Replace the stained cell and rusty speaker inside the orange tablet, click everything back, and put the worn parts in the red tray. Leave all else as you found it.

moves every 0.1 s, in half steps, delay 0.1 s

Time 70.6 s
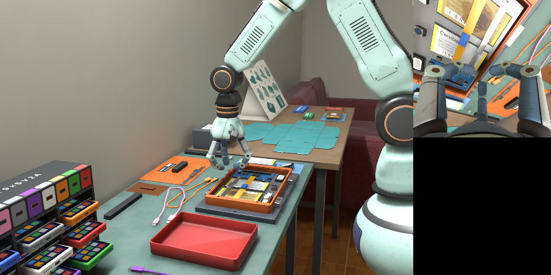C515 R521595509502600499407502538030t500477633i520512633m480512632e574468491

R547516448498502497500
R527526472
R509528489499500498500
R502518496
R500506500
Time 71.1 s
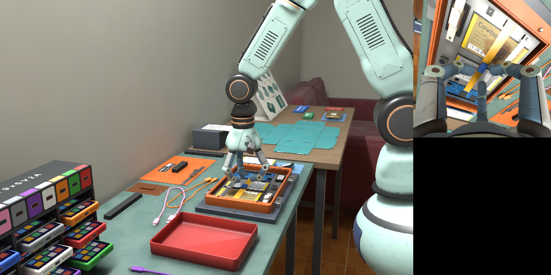C515 R526601503503600499408503538030t500477633i520512633m480512632e575468489

hold
hold
R499512498
R499522498
R499522498
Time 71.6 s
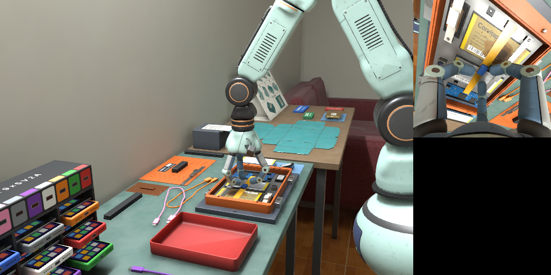C515 R526604503503600499408503538030t500477633i520512633m480512632e573469490

R499516498
R500510500
hold
hold
Rt500505500i496498500m504498500
hold
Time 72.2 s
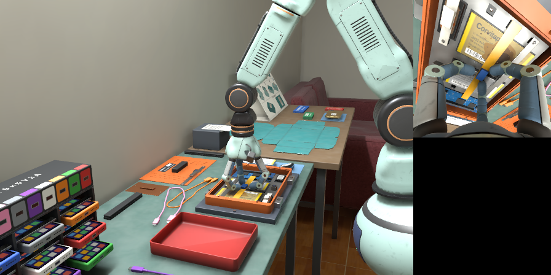C515 R526605503503600499408503538026t500480633i518511633m481511632e571470490

Rt500505500i496497500m504498500
R500500500501498497500t500504500i498499500m499500500
Rt500504500i500500499m499500500
R500502500500500500500t500504500i500500499
Rt500504500
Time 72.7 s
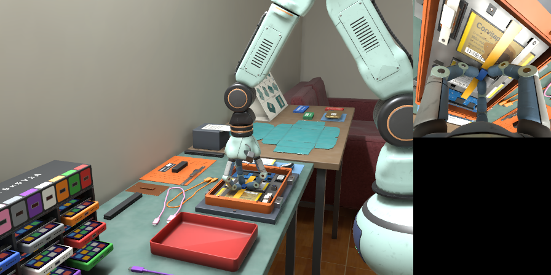C515 R526605503504600499407504538021t500485633i518510632m481510633e571470490

Rt500503497i494497497m506497497
R500500500t500512490i481489486m519489486
Rt500520482i472484473m528484473
Rt500522480i471483469m529484470
hold
R500500500t500521481
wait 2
R500498500
hold
R500496500
hold
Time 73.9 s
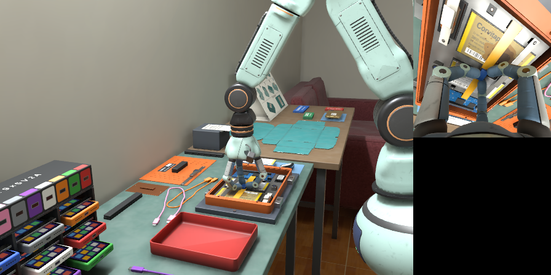C515 R526605503504600499408504538018t500488632i516509632m483510632e571470490

hold
R500498500
hold
hold
R500498500
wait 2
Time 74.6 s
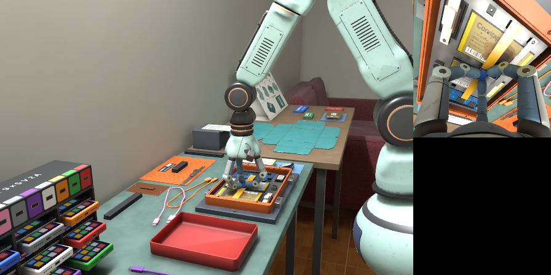C515 R526604503504600499407504538018t500488632i516509632m483510632e571470490

hold
R500498500
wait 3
R500498500
hold
hold
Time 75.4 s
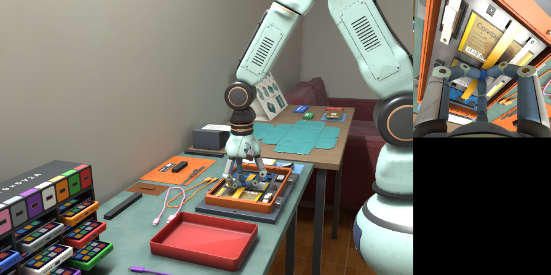C515 R526604503504600499407504538018t500488632i516509632m483510632e572470490

hold
R500498500
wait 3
R500498500
hold
hold
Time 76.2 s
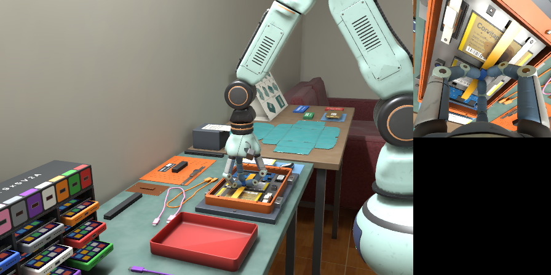C515 R526603503504600499407504538018t500488632i516509632m483509632e572469490

hold
R500498500
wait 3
R500498500
hold
hold
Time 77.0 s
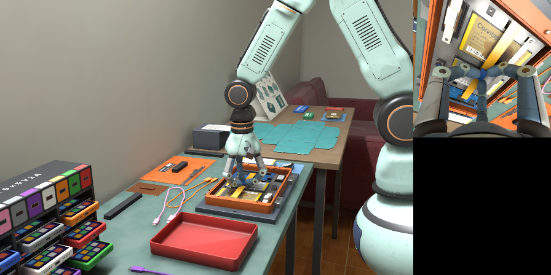C515 R526603503504600499407504538018t500488632i516509632m483509632e573469490

hold
R500498500
hold
R500496500
R500494500
R500490500
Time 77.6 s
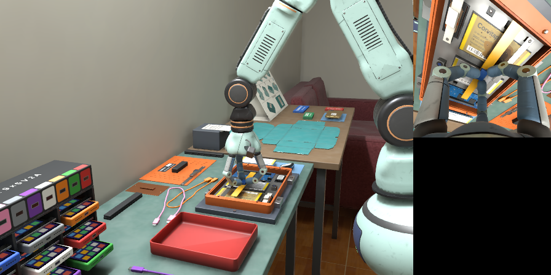C515 R526602503504600499407504538018t500488632i516509632m483509632e573469489

R500486500
R500484500
R500484500i470483468
R500490500
hold
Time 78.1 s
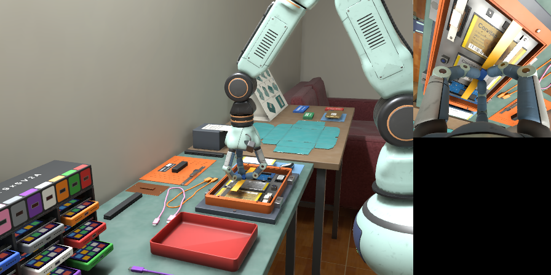C515 R526598503504600499408504538018t500488632i516509632m483509632e576467489

hold
R496484498t500520483i471484471m528485473
R487470495t500517486i475486476m525487478
R459474487499500498500t500514489i478488481m521489483
R430484475t500512491i480489484m519491486
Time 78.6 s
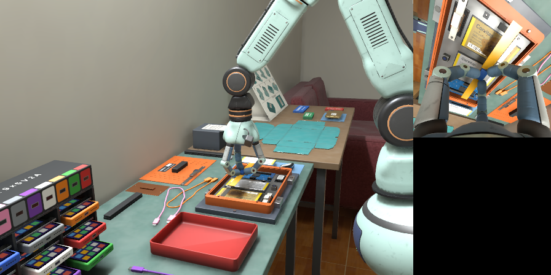C515 R520593501504600499408505538018t500487632i516509632m483509632e577467488

R408494468499500498500t500510492i482490486m517492488
R400498467499500498500t500509493i483491487m516493489
R397500466499500498500t500509494i484492488m515493490
R399500465499500498500t500508494m514494491
R399500465499500498500i485492489
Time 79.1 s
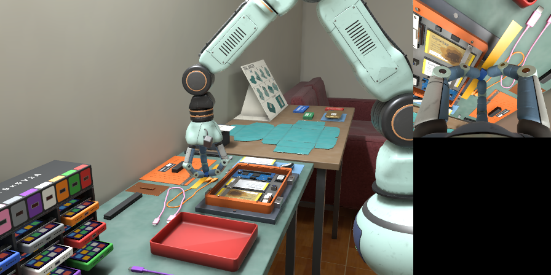C515 R496593492507600498408507538018t500487632i516509632m483509632e560476486

R399500465t500507495
R399502465497500499500i486493490m513494492
R399502465497500499500
R400502467m513495492
R404506466500500500500
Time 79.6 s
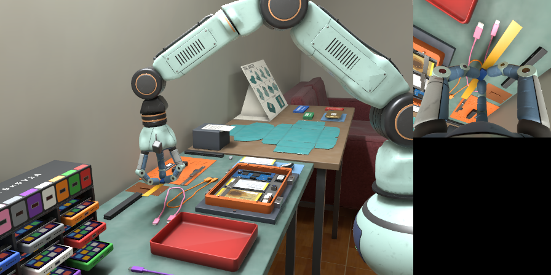C515 R468593483509600497408509538018t500487632i516509632m483509632e542493483

R424522474499500498500
R447540483
R473554492
R491560497
R497552499
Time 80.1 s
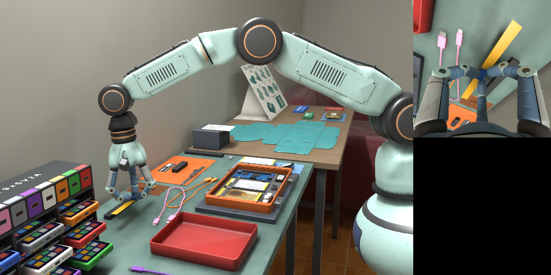C515 R456605478510599497408511538018t500487632i516509632m483509632e531510481

R498542501
R498530501
R500518500t500505497i489495493m510496495
R500510500t500502499i496498498m503499499
Rt500499500i501500500m499500500
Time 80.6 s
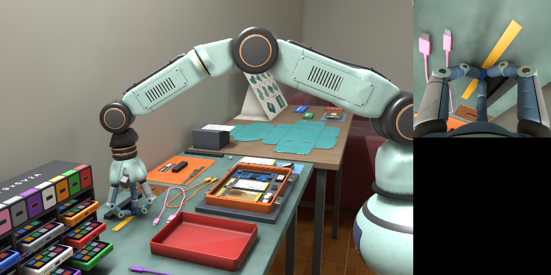C515 R456612479510599496408510538018t500486632i516509632m483509632e529513481

Rt500497500i503502500m497502500
Rt500495500i504503500m496503500
Rt500489500i507504500m493504500
Ri507504501m493504501
Rt500495500i506504501m494504501
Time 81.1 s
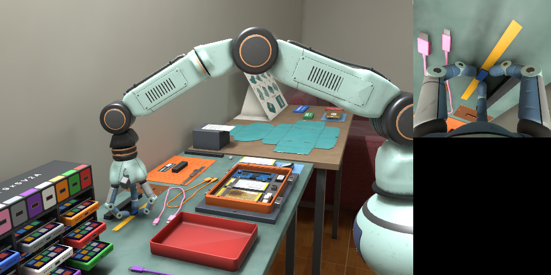C515 R456612479510599496408510538036t500475632i523513632m477513632e529513481

Ri505503501m495503501
Ri503502501m498501501
Ri500500501m501499501
Rm502499501
Ri498499501m503499501
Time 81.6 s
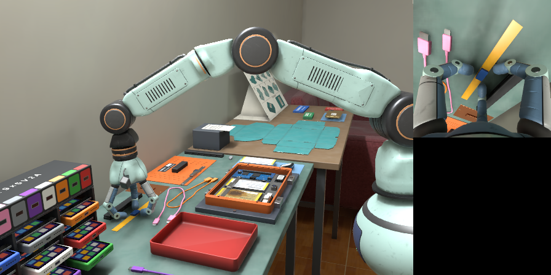C515 R456612479510599496408510538038t500475632i525514633m476514633e529513481

hold
R500498500m502499500
R500484500i499499500
R500466500i499499500m502499500
R504440502i498499500
R512424504t500495501i503502500m496502500
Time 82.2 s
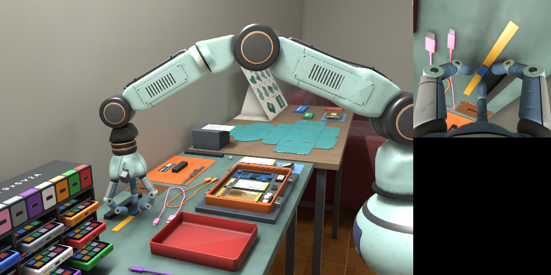C515 R456604479509599496408510538035t500475632i523513633m478513633e531509481

R540436516501500502500t500495500
R570458527t500496500
R591478537499500503500
R600492540
R604498543501500502500
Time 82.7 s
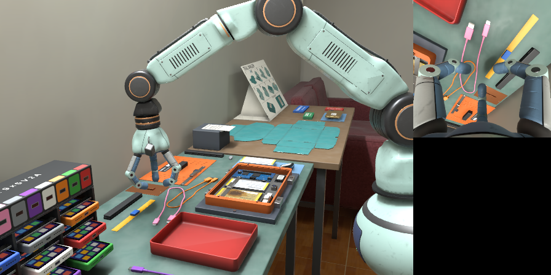C515 R475594486507600497408508538044t500470633i526515633m474515633e546488485

R603500541
R604500543503500501500
R603502541501500502500
R603500541501500502500
R600502540
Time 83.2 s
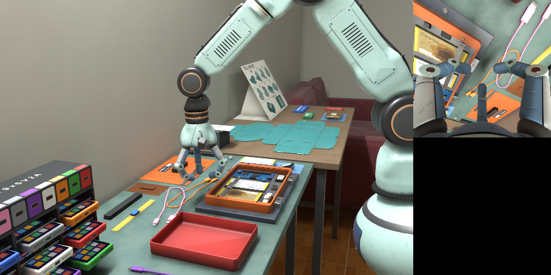C515 R503594498504600498408505538044t500470633i526515633m474515633e565473488

R588510537503500501500
R570518527
R540528516
R516532509
R504522502
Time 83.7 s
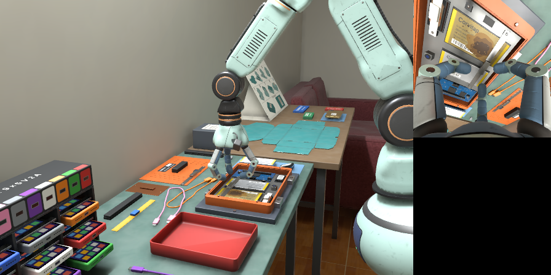C515 R518600504503600499408504538044t500470633i526515633m474515633e570470490

hold
hold
hold
R497510499
R497522499
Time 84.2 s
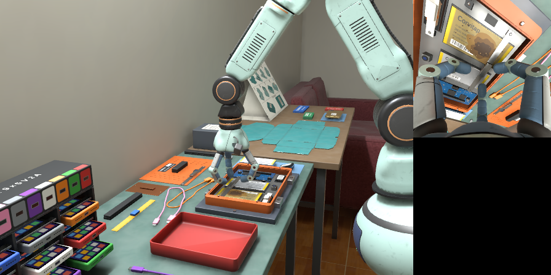C515 R519601504504600499408504538044t500470633i526515633m474515633e569471490

R498522501
R500516500
R502510499
hold
hold
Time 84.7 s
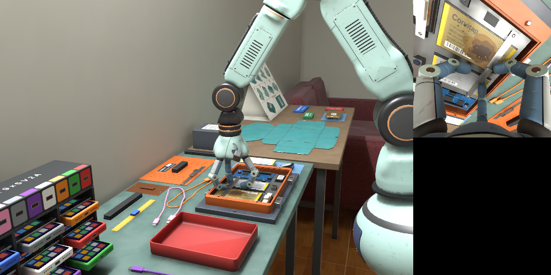C515 R518605504504600499408504538044t500470633i526515633m474515633e567473491

R500502500t500506500i496497500m505498500
hold
Rt500505500i496498500m504497500
Rt500503500i499500500m499500500
Rt500503500i500501500m499500500
hold
Rt500503500
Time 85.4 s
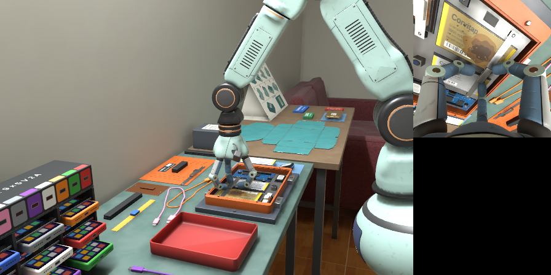C515 R518605504504600499408504538035t500479633i524514632m476514632e567473491

hold
Rt500503500
hold
Rt500502500
Rt500502500
Rt500502500
Rt500502500
Rt500502500
Rt500502500
Rt500502500
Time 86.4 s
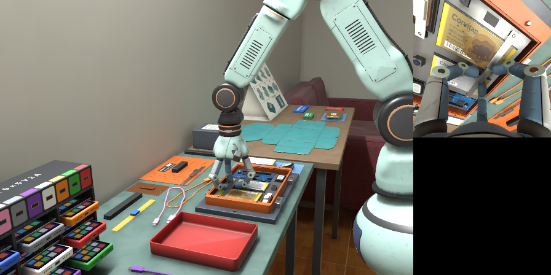C515 R518605504504600499408504538031t500486633i524514632m476514632e567473491

Rt500502500
Rt500502500
Rt500502500
Rt500503500
hold
Rt500503500
Rt500503500
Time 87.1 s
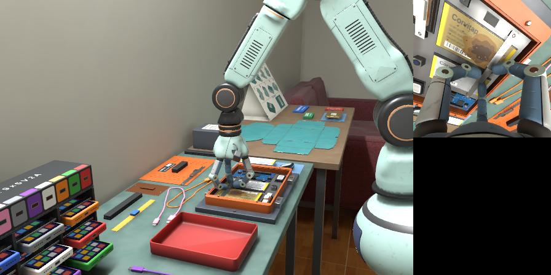C515 R518605504504600499408504538028t500490632i524514632m476514632e567473491

Rt500503500
Rt500503500
Rt500503497i494497497m506497497
Rt500512490i481489488m519489488
Rt500519482i471483476m529483476
Rt500521479i470482472m530482472
hold
hold
R500502500
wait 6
R500500500
R500498500
hold
R500496500
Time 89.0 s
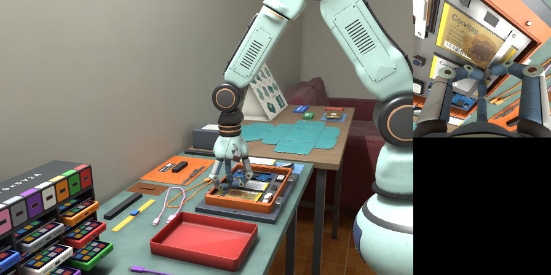C515 R518605504504600499408504538023t500494632i522513632m478513632e567473491

hold
R500494500
hold
R500492500
hold
R500494500
R500498500
R500498500
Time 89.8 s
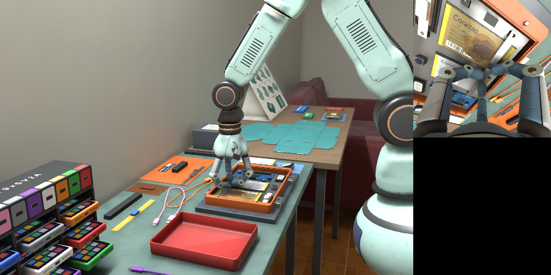C515 R518604504504600499408504538023t500493632i522513632m478513632e568472491

R502498499
R502498499
R500498500
R500498500
R500496500
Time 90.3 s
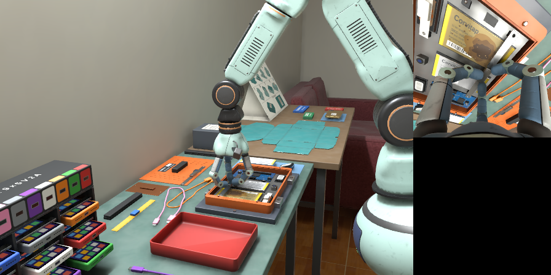C515 R518603504504600499408504538023t500493632i522513632m478513632e568472491

hold
R500498500
R500498500
R500496500
hold
R500496500
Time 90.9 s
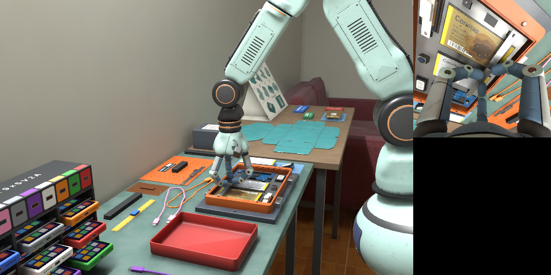C515 R518602504504600499408504538023t500493632i522513632m478513632e569471490

R500494500
R500490500
R500486500
R500486500
R500488500
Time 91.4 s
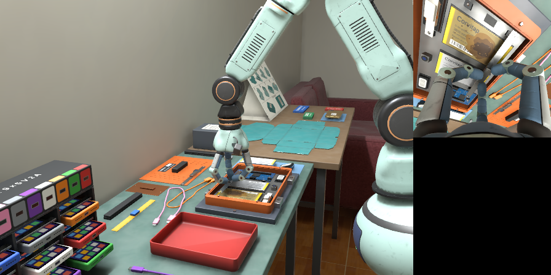C515 R518599504504600499408504538023t500493632i522513632m478513632e571470490

hold
hold
hold
R498484504t500519482i473484477m528485477
R496470512t500516486i476486482m524487482
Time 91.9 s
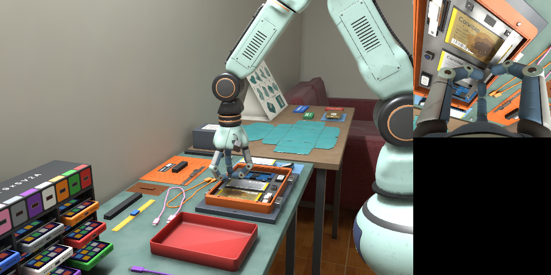C515 R518598504504600499408504538023t500493632i522513632m478513632e572470490

R487470541t500513489i480488486m520489486
R478482571t500512490i482489488m518490488
R471492592t500511491i483490489m517491489
R469498599499500498500t500510492i484491490m516492491
R468500602t500509492i485492491m515492491
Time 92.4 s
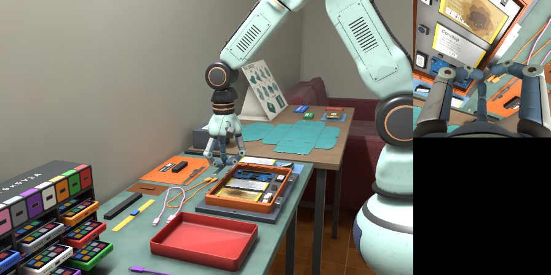C515 R513593520504600498408504538023t500493632i522513632m478513632e569473496

R467500605500500500500i486492491m514492491
R467500605t500509493m514493492
R466500603t500508493i487493492m513493492
R467500600500500500500
R469502599
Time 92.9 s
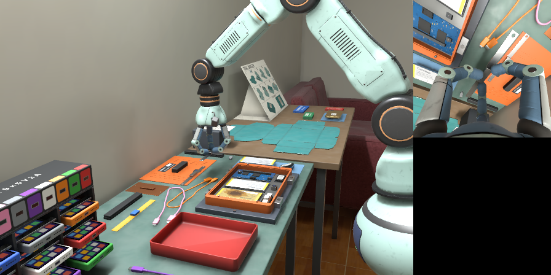C515 R503593551505600496408506538023t500493632i522513632m478513632e560484510

R474514586
R479528568m513493493
R485540542
R492548520
R497546507
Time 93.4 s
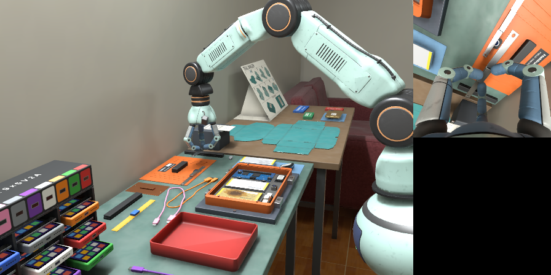C515 R498601567505600496408506538023t500493632i522512632m478512632e554496520

R499536503
R500520500
hold
hold
hold
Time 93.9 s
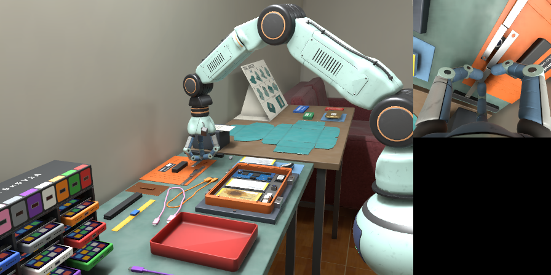C515 R498606567504600497408505538023t500493632i522512632m478512632e552498521

R499508506500498500500
R497516509
R497518509
R498514508
R501514504
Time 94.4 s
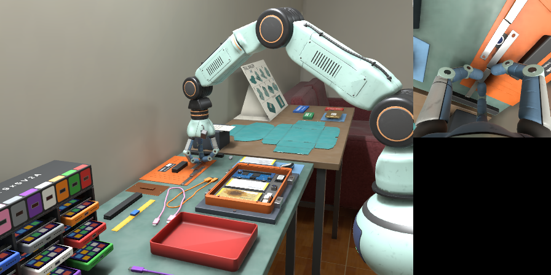C515 R497609569504600497407505537023t500493632i522512632m478512632e551501523

R500512500500498500500t500506496i490495495m510495495
Rt500502499i497498499m503498499
R500502500500500500500t500499500i501500500m499500500
Rt500497500i503502500m497502500
Rt500495500i504503500m496503500
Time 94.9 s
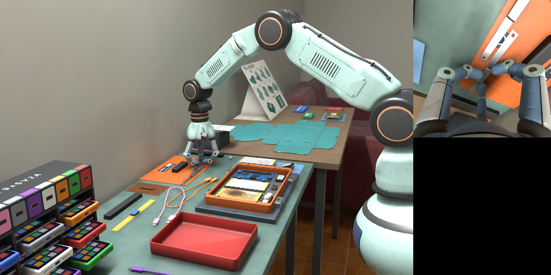C515 R497611569504600497407505537026t500491632i524513632m476513632e551502523

Rt500480500i507505504m493505504
Rt500483501i505503503m496503503
Rt500489500i502501501m497502502
Rt500498500i501500499m497502501
hold
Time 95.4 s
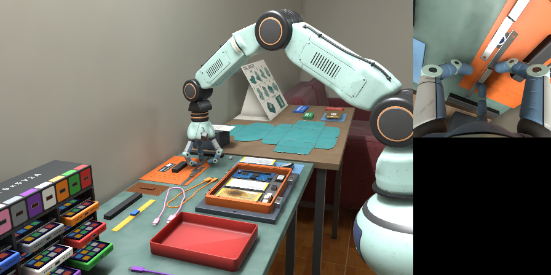C515 R497611569504600497407505537045t500474633i529516634m472516634e551502523

Ri499499499m497501501
Ri496498499m497501501
Ri494497499m500500499
hold
Rm501499499
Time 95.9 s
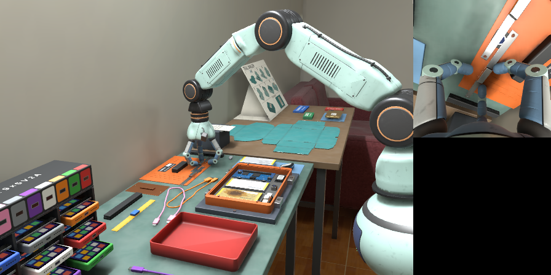C515 R497611569504600497407505537042t500474633i524514633m471517633e551502523

Rm502499499
Rm504497499
R500496500m506497500
R500482500
R500466500
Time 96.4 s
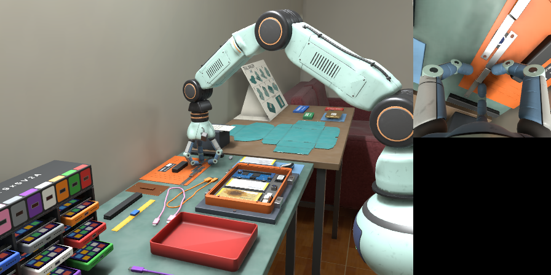C515 R497609569504600497407505537038t500474633i523513632m476514633e551501523

R501444497
R505430489500504500500t500504500i496498500m504497500
R518440466500512500500m504497500
R530458438501522497500t500504500i496498500m504497500
R538478418501528497500t500499499i499499499m501499499
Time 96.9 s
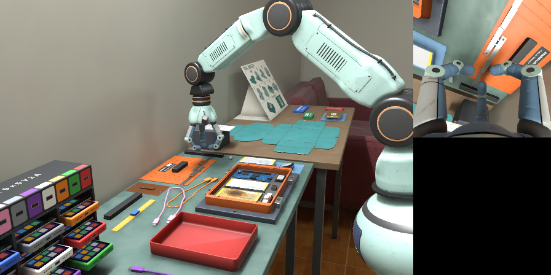C515 R502594560505600497412505547028t500478633i519511632m481511633e557490516

R543494410501532497500t500506496i490494494m510494493
R546500408501534497500t500499500i499499500m501500500
R547500405501534497500t500507497i490494495m510494495
R545500406501534497500t500499501i502501502m498501502
R545500406501532497500t500499502i504502503m496503503
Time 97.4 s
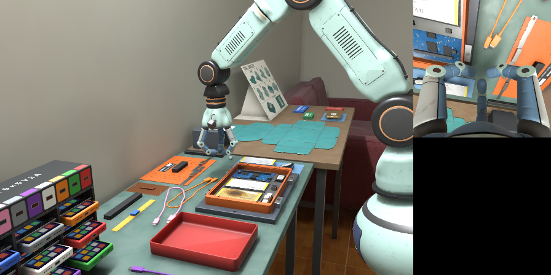C515 R513594537505600497429506570014t500482630i512507629m488506629e566476502

R545500406501532497500
R545500406501534497500
R545500406501534497500
R545500406501534497500
R545500406501534497500
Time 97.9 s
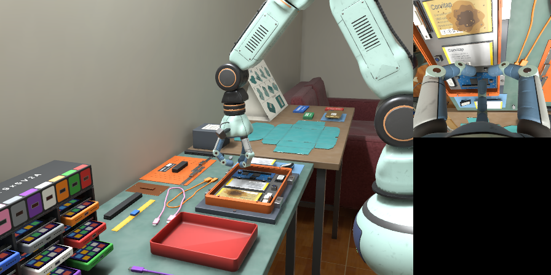C515 R526594511506600498454505589025t500479633i518510633m482510633e577467491

R547500405501534497500
R545500406501532497500
R542502413499532498500
R535510427499528498500
R525520444499520498500
